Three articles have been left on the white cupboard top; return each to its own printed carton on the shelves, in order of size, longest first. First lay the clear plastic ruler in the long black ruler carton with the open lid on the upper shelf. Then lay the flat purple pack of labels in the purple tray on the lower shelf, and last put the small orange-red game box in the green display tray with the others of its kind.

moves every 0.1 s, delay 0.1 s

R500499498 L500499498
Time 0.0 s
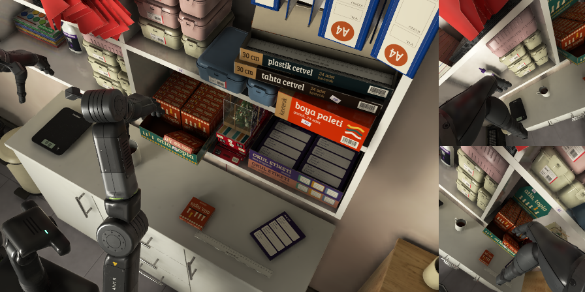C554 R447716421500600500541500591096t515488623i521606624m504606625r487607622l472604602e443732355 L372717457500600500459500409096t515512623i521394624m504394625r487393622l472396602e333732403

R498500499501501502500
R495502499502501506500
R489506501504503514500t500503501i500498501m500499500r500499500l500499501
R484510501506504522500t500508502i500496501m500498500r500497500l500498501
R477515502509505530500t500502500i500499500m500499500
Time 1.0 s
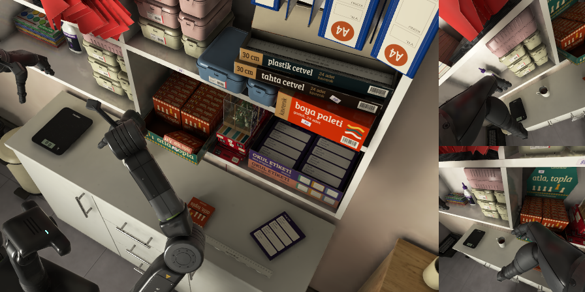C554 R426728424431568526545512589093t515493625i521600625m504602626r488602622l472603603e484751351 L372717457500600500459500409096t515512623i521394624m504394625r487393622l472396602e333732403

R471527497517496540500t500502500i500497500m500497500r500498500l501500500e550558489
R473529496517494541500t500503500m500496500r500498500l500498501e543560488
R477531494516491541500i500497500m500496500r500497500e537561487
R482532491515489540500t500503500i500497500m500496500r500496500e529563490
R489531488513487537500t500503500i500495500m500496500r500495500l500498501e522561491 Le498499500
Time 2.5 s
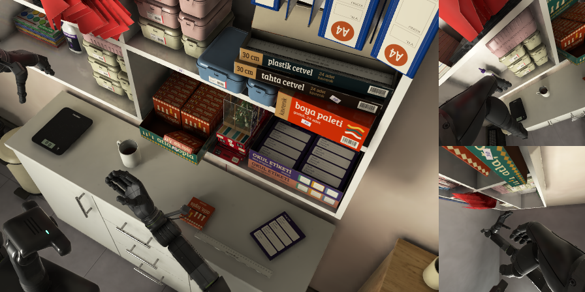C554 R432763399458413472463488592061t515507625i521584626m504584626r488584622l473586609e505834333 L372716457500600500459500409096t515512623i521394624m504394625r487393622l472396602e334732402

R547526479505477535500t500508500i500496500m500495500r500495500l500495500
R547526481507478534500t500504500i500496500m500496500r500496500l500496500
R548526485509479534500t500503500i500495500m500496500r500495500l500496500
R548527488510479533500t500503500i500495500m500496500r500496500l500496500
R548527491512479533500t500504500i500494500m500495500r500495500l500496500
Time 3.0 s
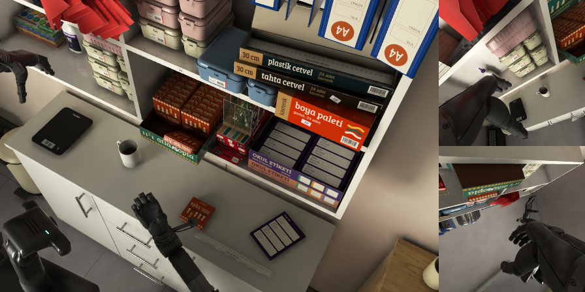C554 R458775390521412458449453572048t515514625i521577626m504577626r488577622l473579609e500847329 L372716457500600500459500409096t515512623i521394624m504394625r487393622l472396602e334732403

R547529493514478533500t500505500i500495500m500495500r500496500l500496500e482523510
R546530496516479533500t500505500i500495500m500495500r500495500l500495500e480522514
R545531498517479534500t500505500i500496500m500496500r500496500l500496500e480521514
R545533499517480534500t500505500i500496500m500496500r500496500l500496500
R544535500517480534500t500506500i500497500m500497500r500497500l500497500
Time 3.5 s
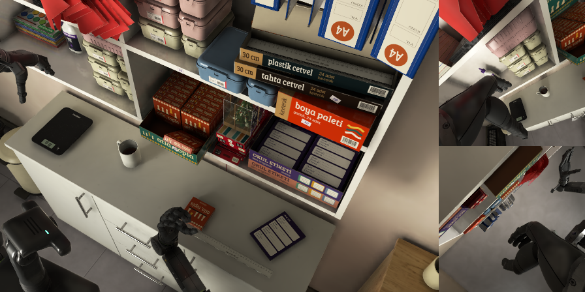C554 R482792387576451457466414538033t515521625i521570626m504570626r488570622l472572609e491857333 L372717457500600500459500409096t515512623i521394624m504394625r487393622l472396602e334732403

R544536500516482533500t500503499m500499499e477523501
R543537499515482533500t500508498i500495499m500497499e468530495
R543538497513483533500t499502500i500499500m500499500l500499500e470528489
R543539496512484532500
R544539496510485531500
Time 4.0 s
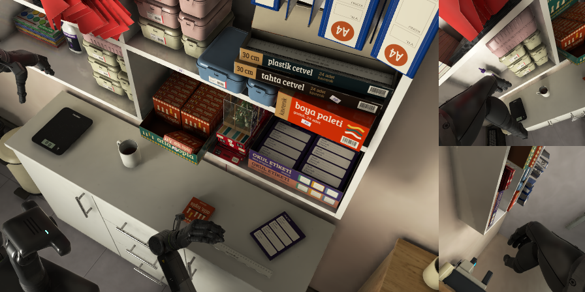C554 R504812386597506476509401512025t515527624i521566626m504567625r488568622l472570609e480868329 L372716457500600500459500409096t515512623i521394624m504394625r487393622l472396602e334732403

R544540496508485530500
R544540495506486529500
R545541494505486529500
R544541493504486528500e505496462
R545542493503485527500
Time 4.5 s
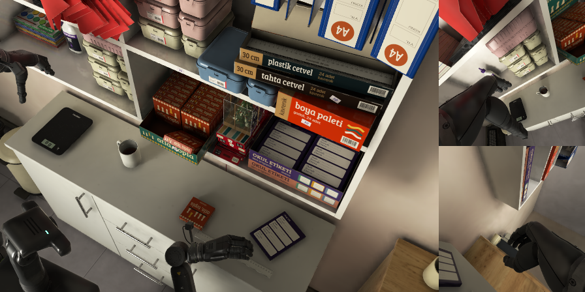C554 R525834384585552500552415508026t515526625i521567626m504567625r488568622l472570609e480870314 L372717457500600500459500409096t515512623i521394624m504394625r487393622l472396602e334732403

R541539493502486524500
R537534494501487521500
R528526496501489516500
R519517498501492511500
R509509500501495506500e503495490
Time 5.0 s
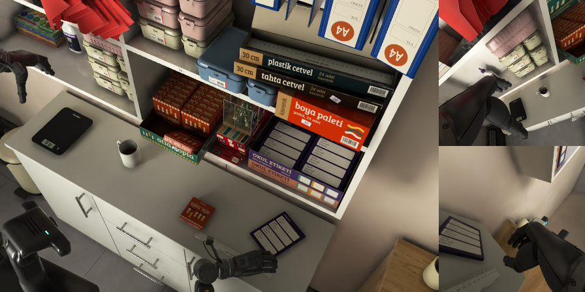C554 R541850381564575515573434518026t515526625i521567626m504567625r488568622l472570609e481866300 L372716457500600500459500409096t515512623i521394624m504394625r487393622l472396602e334732403

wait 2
R499498500
hold
R499501500
R500510501
R500520501
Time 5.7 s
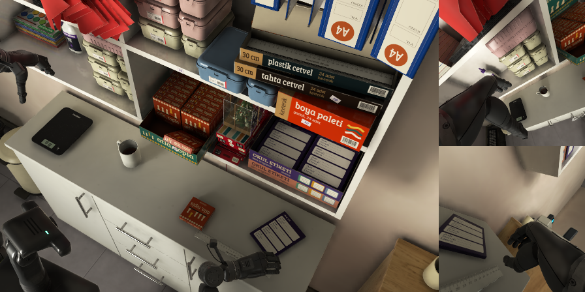C554 R542852381562577516574436519026t515526625i521567626m504567625r488568622l472570609e481866298 L372716457500600500459500409096t515512623i521394624m504394625r487393622l472396602e334732403

R501527501
R501527501
R500519502500499500500
R500510505500498500500e499500498
R500505513500495500500e505497503
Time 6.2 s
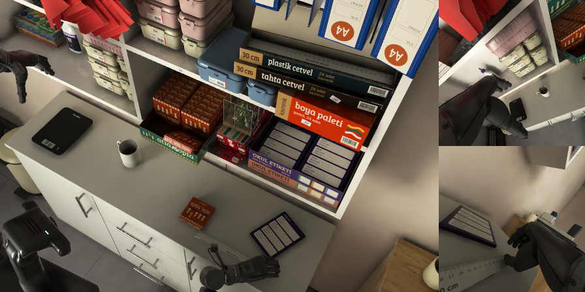C554 R542862382562577517574436520020t515531624i521567626m504567625r488568622l472570609e477868296 L372716457500600500459500409096t515512623i521394624m504394625r487393622l472396602e334732403

R501502519500494500500t501494501e508496506
R501500518500494500500t501491502e507497507
R501497511t501490502
R500492505t500489502
R498486502
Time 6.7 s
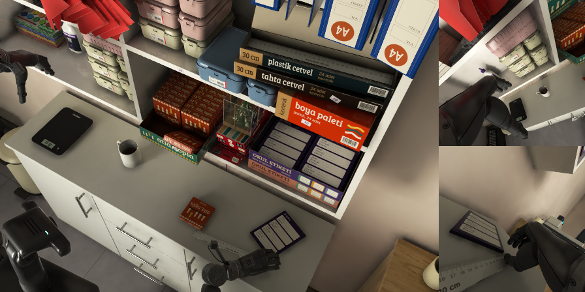C554 R543861389561576521572436525024t515528624i521567626m504567625r488568622l472570609e480867299 L372717457500600500459500409096t515512623i521394624m504394625r487393622l472396602e334732403

R495482502t500491501
R487480506t500499500
R473485514t500504499
R459490521e494510526
R449494526e489513532
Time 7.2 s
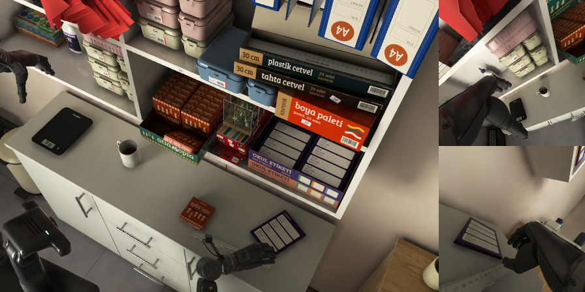C554 R534855394561577521572436525027t515524624i521567626m504567625r488568622l472570609e480868306 L372716457500600500459500409096t515512623i521394624m504394625r487393622l472396602e334732403

R446494527t500502500e486514536
R445495528e481514539
R446495527e479513541
R446495528e477511541
R448496526e477509540
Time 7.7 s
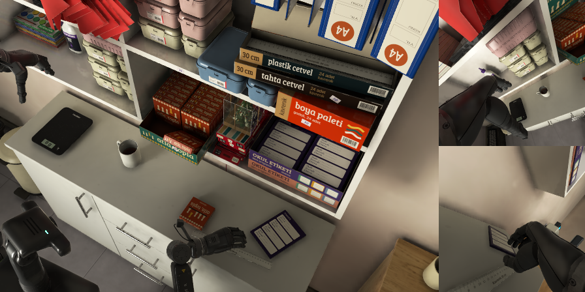C554 R509853407561576521572435525026t515526624i521567626m504567625r488568622l472570609e471875324 L372717457500600500459500409096t515512623i521394624m504394625r487393622l472396602e333732403

R458496521
R471497514
R485498507
hold
hold
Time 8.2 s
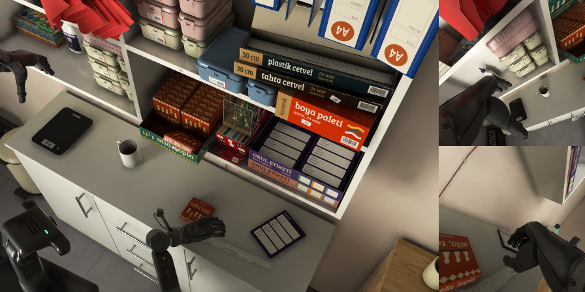C554 R496852413561576521572435525025t515526624i521567626m504567625r488568622l472570609e465876334 L372717457500600500459500409096t515512623i521394624m504394625r487393622l472396602e333732403

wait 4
R500498499
hold
hold
hold
R498509498500499500500
R497519497500498500500
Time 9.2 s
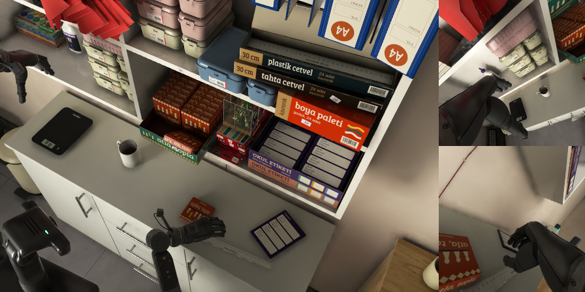C554 R496853413561576521572436525025t515526624i521567626m504567625r488568622l472570609e465877333 L372717457500600500459500409096t515512623i521394624m504394625r487393622l472396602e333732403

R497526496
R497524497500498500500
R495517497
R492509496500498500500
R482504493500496500500e498502489
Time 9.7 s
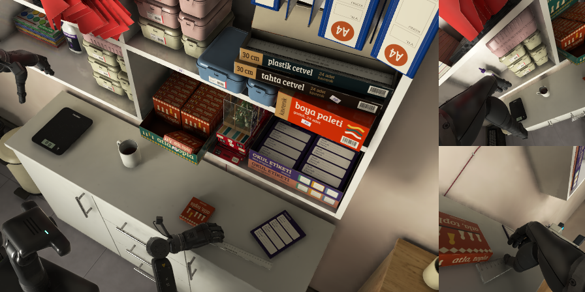C554 R494862412560576523571435527020t516531623i521567626m504567625r488568622l472570609e463879326 L372716457500600500459500409096t515512623i521394624m504394625r487393622l472396602e333732403

R471502490500493500500t499494501e496503485
R463501487500491500500t499492502e493504483
R462501486499491501500t499490502e491505483
R466501487499492501500t499489502e492504485
R473501490499494501500t499488502
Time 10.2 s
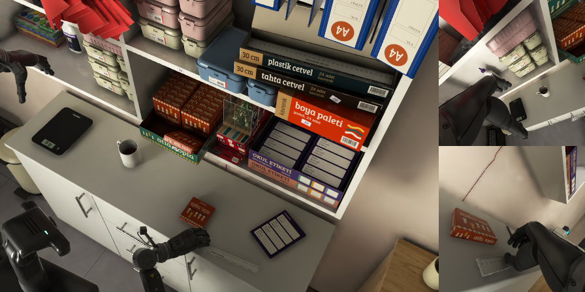C554 R479862407557576531567435536020t515532623i521567626m504567625r488568622l472570609e460880319 L372716457500600500459500409096t515512623i521394624m504394625r487393622l472396602e333732403

R484498494500496500500t499487502
R492493497t499486502
R498487499t499487502
R497483499t499490501
R486482495501500498500t500497500
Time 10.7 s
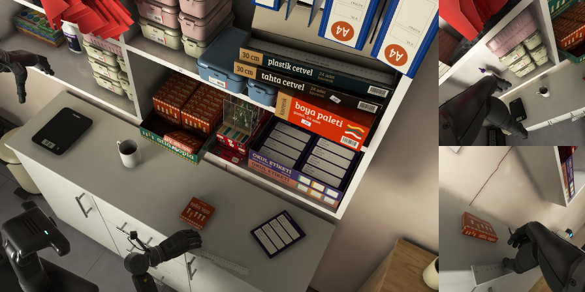C554 R474858405555577533566436538033t514518625i521567626m504567625r488568622l472570609e458881320 L372717457500600500459500409096t515512623i521394624m504394625r487393622l472396602e333732403

R474484490502500496500t501506499e480506505
R467490487502500496500t501508499e469509498
R469494488502500496500e471508495
R480497493
hold
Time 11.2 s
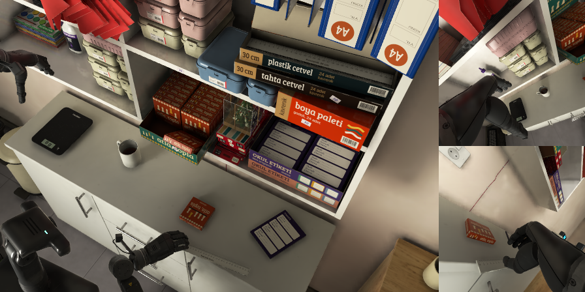C554 R462854401560572535562431537027t515525624i521567626m504567625r488568622l472570609e448884320 L372717457500600500459500409096t515512623i521394624m504394625r487393622l472396602e334732403

Rt500501500
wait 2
R500499499
hold
R498501499501501498500
R496503499502502496500
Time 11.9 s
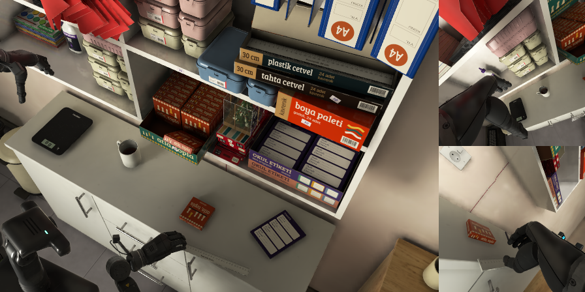C554 R462854401560572535562431536026t515526624i521567626m504567625r488568622l472570609e448884320 L372716457500600500459500409096t515512623i521394624m504394625r487393622l472396602e334732403

R492507499504504492500
R489509499506505489500
R485513498508506485500
R484514498509507483500
R485517498509506481500
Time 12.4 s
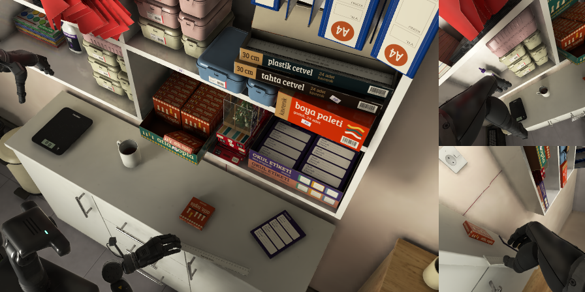C554 R457858401576555535549416523026t515526624i521567626m504567625r488568622l472570609e446884316 L372717457500600500459500409096t515512623i521394624m504394625r487393622l472396602e334732403

R487518499509504481500t500501500r500499500
R491519499508502481500
R495518501508501483500t500502500i500499500m500498500r500498500l500498500
R500515504506500486500t500504499i500496499
R504511508504500489500t500502500i500497500m500498500r500498500l500498500
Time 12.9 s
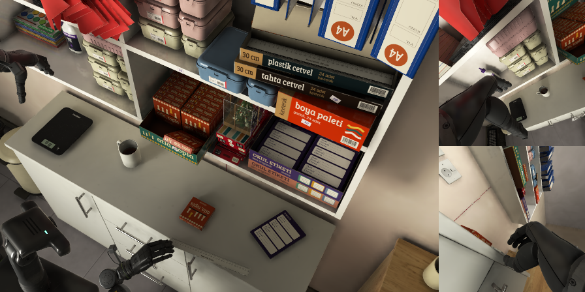C554 R453866401589525538523403509022t515528624i521566626m504566625r488567622l472568609e449884315 L372716457500600500459500409096t515512623i521394624m504394625r487393622l472396602e334732403

R507507510502500493500t500504499i500497499r500498500l500498500e502499506
R507503511502500496500t500509498i500496499m500498499r500497500l500497500
R506501508t500499500i500499500m500499500
R504500506t500504499i500497499m500498499
Rt500497502i500501501m500499501
